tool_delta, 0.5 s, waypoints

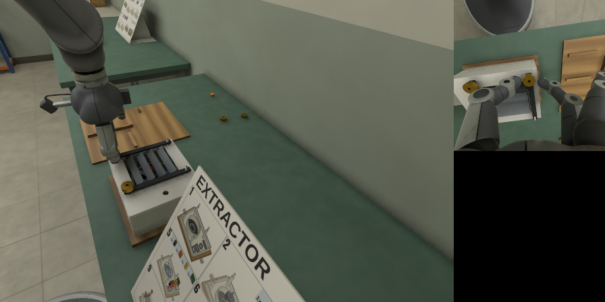R -263 393 484, -2 100 4, -36 -5 93, 32, tips 0 -29 176, 30 124 157, 0 27 178, -30 125 157. Base. Camera 511, 3 63 78, 100 -5 0

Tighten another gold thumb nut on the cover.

R500500500500505378501t500501500i500500500m500499500r500500501 B500500500
